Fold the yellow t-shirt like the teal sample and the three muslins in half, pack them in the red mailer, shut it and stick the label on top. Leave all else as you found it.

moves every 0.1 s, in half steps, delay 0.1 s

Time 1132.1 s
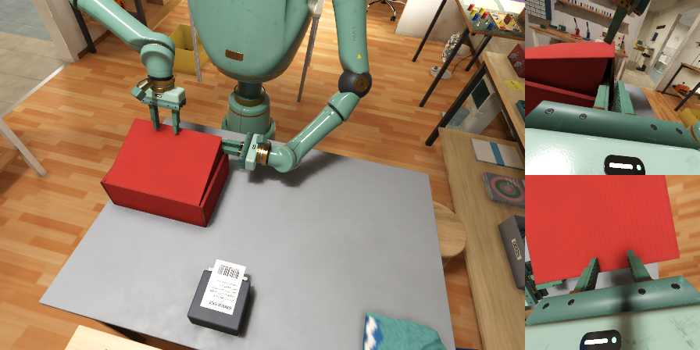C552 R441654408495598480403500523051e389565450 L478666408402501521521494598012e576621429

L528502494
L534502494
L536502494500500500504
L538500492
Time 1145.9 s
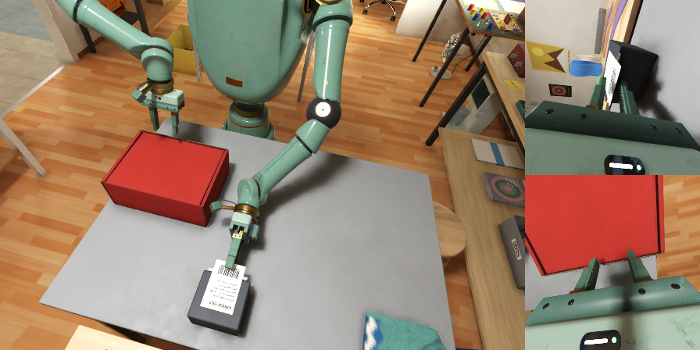C552 R439659412495598480403500523051e382575451 L494680314477518404504598517023e551627402

hold
hold
hold
hold
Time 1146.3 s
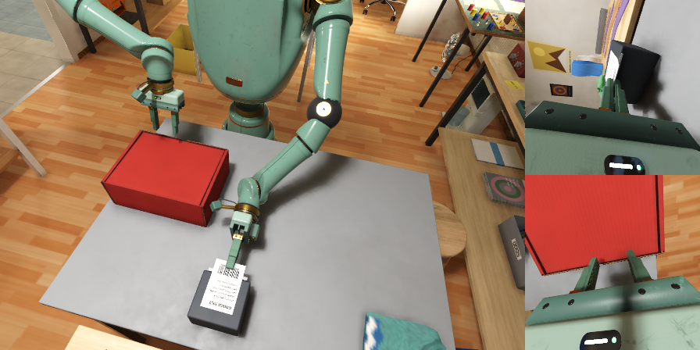C552 R439659412495598480403500523051e382575451 L494679314477517404504599516000e551627402

hold
hold
hold
hold
hold
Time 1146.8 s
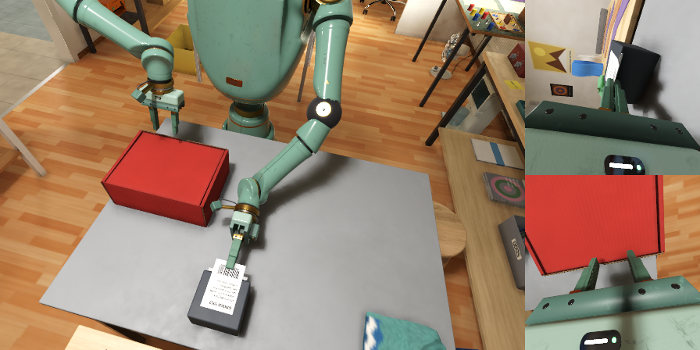C552 R439659412495598480403500523051e382575451 L494679314477516404504599516000e551627402

L498504499508500499500
L498500499514500499500
L498496496518500497500
L498492496519500495500
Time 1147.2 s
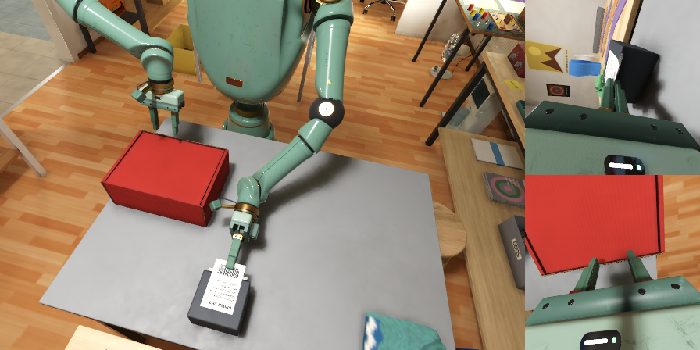C552 R439659412495598480403500523051e382575451 L494679314477523405505597522000e554624400

L498488493518500497500
L498486493518500497500
L498486493517500496500
L498484493517500496500e511462478
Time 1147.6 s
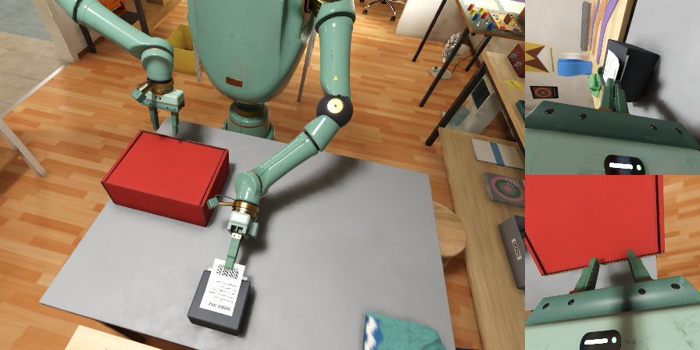C552 R439659412495598480403500523051e382575451 L494676313479536409508593536000e557619396

L498486493517502496500
L498488493515502497500
L498494496
hold
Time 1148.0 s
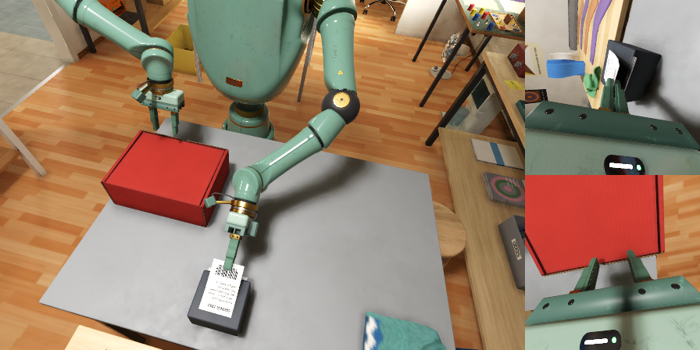C552 R439659412495598480403500523051e382575451 L493673312479547414511588545000e558614393

L500502500
hold
hold
L500486500
L500472500501500498500
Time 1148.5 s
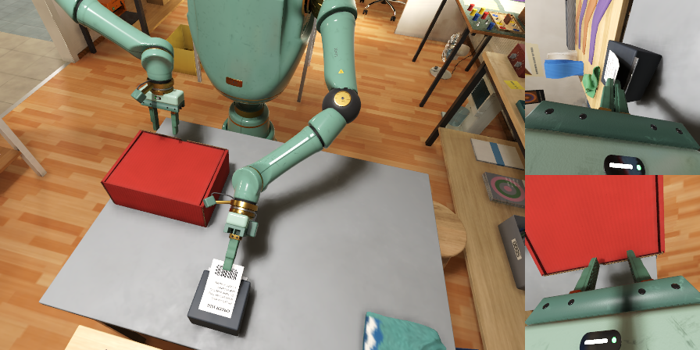C552 R439659412495598480403500523051e382575451 L493672311479547414511588546000e558613393

L500466503
L501466506
R502502501500496500500 L499466507
R502502501500492500497 L500464510500504500500
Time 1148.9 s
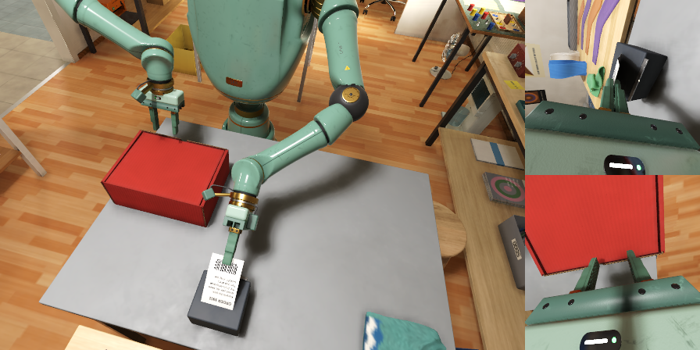C552 R439659412495598480402500522051e382576451 L493664312479548415511588546000e562609392

R498502499502484501500 L499464514500510500500
R497502497503478503500 L499464520500514500500
R495502496503474503500 L497466523500520500500
R495502496503472503500 L496468527500524500500e539464496
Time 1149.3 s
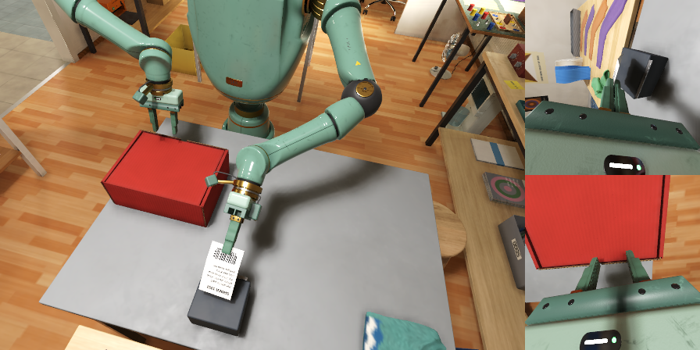C552 R438659411497598481400498507048e381576452 L492656316471548417516588545000e569605391

R492500494504472501500 L492470532500526500500e542460499
R492500491506474502497 L491474536500528500500
R490502490505474504500 L488478540502530501500
R489500488503474503500 L486480543502532501500
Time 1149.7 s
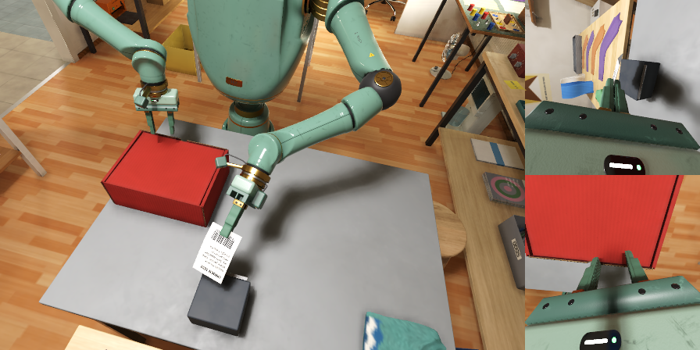C552 R437659409499599484401497486045e381576452 L491649324454548425525588541000e578598391

R487500487503474503500 L482484547501532498500
R486500486503474503497 L481486549500530500500
R484500484503472503500 L478490552500530500500
R484500484503472503500 L477492553500530500500
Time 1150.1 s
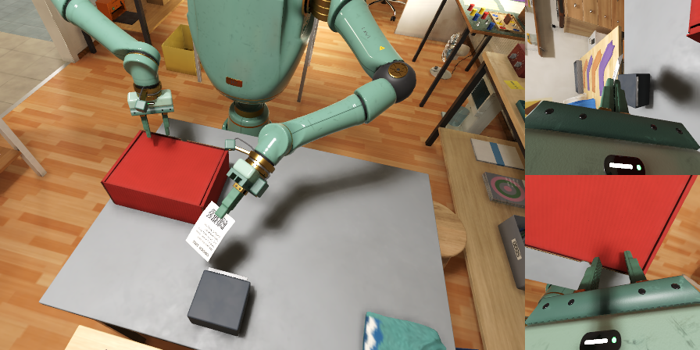C552 R434658406501599486406496466042e380576453 L486646335439548437534587535000e583594392

R484502484503474503500 L474494557501532498500
R484500484503474503500 L473496558501532498500
R484500482503474503500 L470498558500530500500
R483500483503474503496 L467498559500530500500
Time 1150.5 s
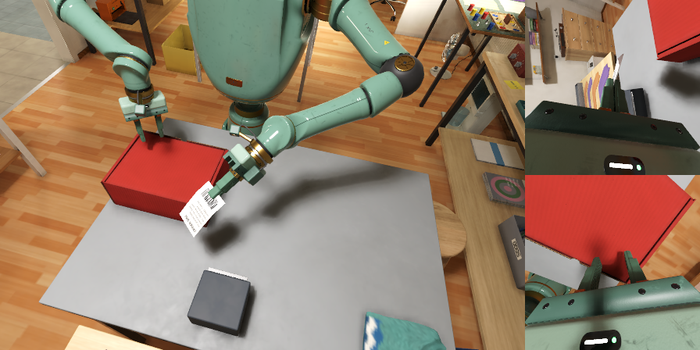C552 R430658402502599489415496448042e379577454 L481644347427549453541587526000e585590392

R484500484503474503500 L467500559500530500500
R484500484504472501500 L466502560500532500500
R484500484504472501500 L465502559501532498500
R484500484503474503500 L464502556501530498500
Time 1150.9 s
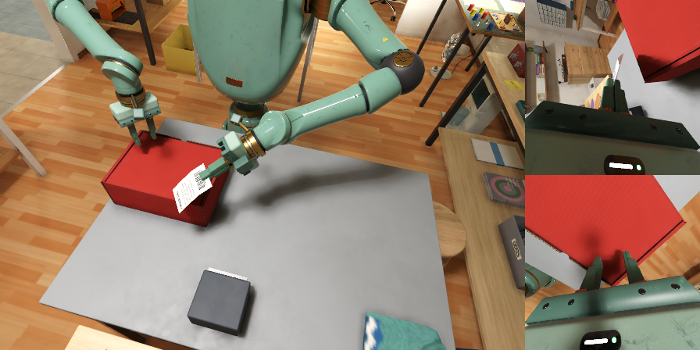C552 R427657399503600492428497431038e380578453 L473644360418549471547587516000e582587390

R486500486503474503500 L466504555500530500500
R486500486503474503496 L467506553500530500500
R487500487503474503500 L465506549501530498500
R488502490503474503500 L463506545501530498500
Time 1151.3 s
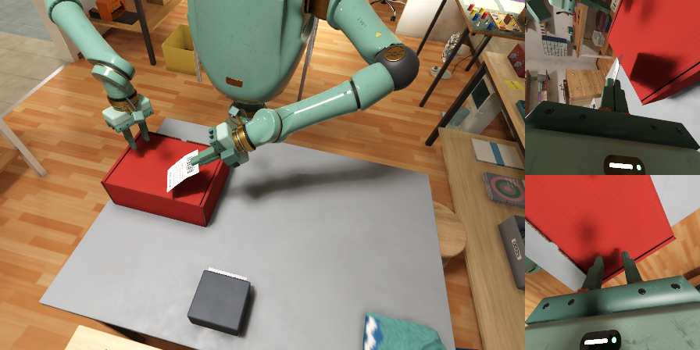C552 R424657395502600495443497418034e380579452 L466644371414550490549587506000e575583388

R488502490503474503500 L464506543500532500500
R489500491503472503500 L466508542498532499500
R494500492503472503500 L467508537498530499500
R494502495503474503497 L465508536500528500500
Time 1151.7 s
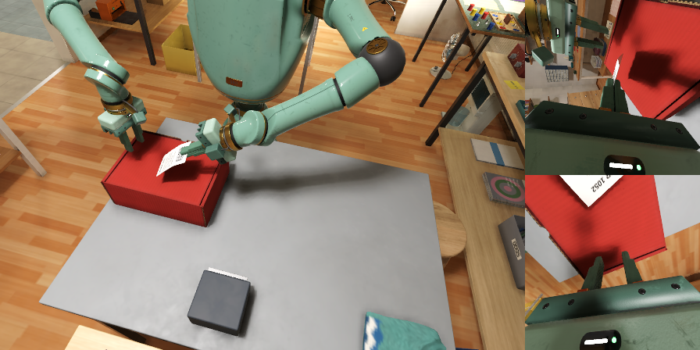C552 R421657393502600498461499408034e382580451 L458646379414550510550587494000e564579385

R495502496503474503500 L466510535501522498500
R498502499503476503500 L469508531501514498500
R499502502502486501500 L481506520500506500500
R499502502500494500500
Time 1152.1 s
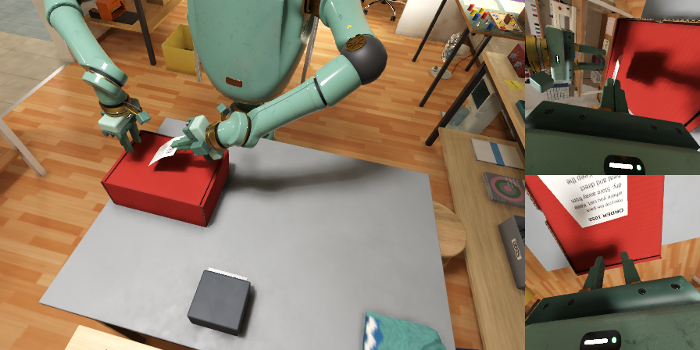C552 R421657393500600500476500403031e382581450 L452647385416550520549586489000e556579384

hold
hold
hold
hold
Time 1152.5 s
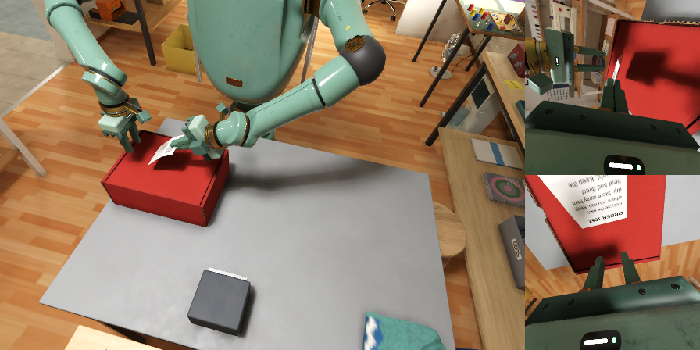C552 R421657393501600500477500403031e382581451 L452647385416550520549586489000e556579384

hold
hold
R502500501500500500497 L496514502
R500502503 L492526504
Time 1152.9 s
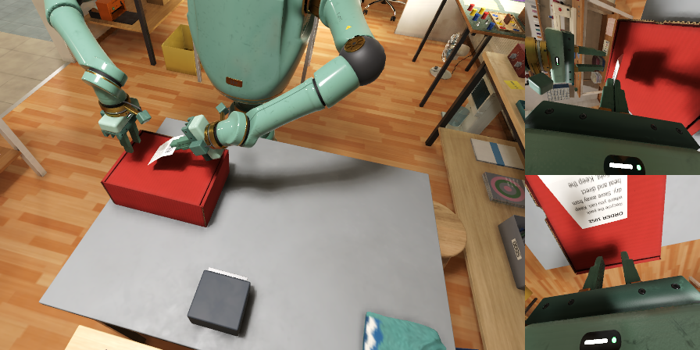C552 R421657393501600500477500403029e382581451 L452648386416550520549586489000e556580384

R500504503 L490530502
R502508501 L493528502
R503510500 L497522500
R506510499 L500518500
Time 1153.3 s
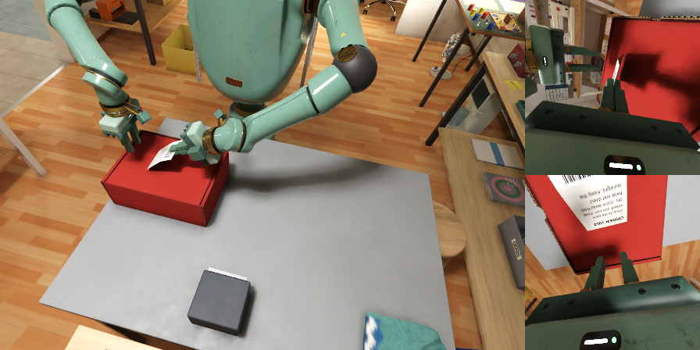C552 R421658393501600500477500403028e382582450 L450653386416550520549586489000e554585385

R508512499 L506518499498500499500
R513516497 L511520499498500496500
R518516497 L514524499499500494500
R522516495 L513524497498500496500
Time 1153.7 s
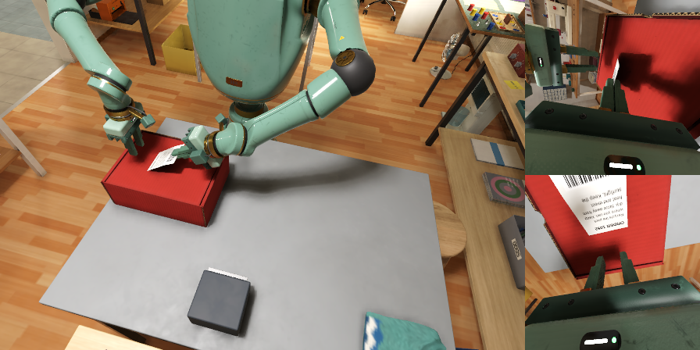C552 R424661392501600500477500403028e384583449 L452657385417552520551585488000e554586385

R525518495 L513524497498500496500
R531518494 L511524496499500494500
R532518493 L508526499499500494500
R532520493 L507526501498500496500
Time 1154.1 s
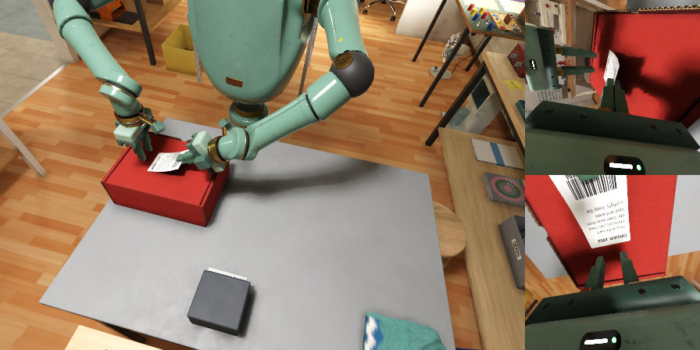C552 R430664391501600500477500403028e388586445 L454662385419555519554583488000e554587385

R528520494 L506524499
R524518496 L504520498
R515512497
L500504500
